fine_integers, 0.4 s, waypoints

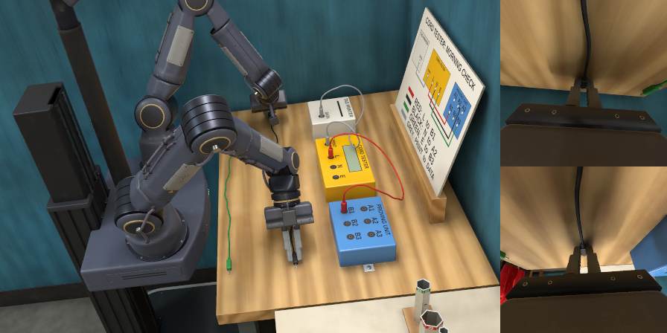R 401 -256 17, 2 -57 -82, 100 3 0, 11. L 379 376 17, -2 57 -82, -100 -3 0, 11. Camera 397 -1169 1003, -6 79 -61, 99 -3 -13
40059,-25615,1658,18384,19018,-5815,1081,37906,37631,1721,-19080,18465,6056,1082

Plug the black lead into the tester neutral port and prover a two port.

37944,-25540,4383,18685,18913,-5507,0,34226,37576,5060,-19725,18212,5332,0
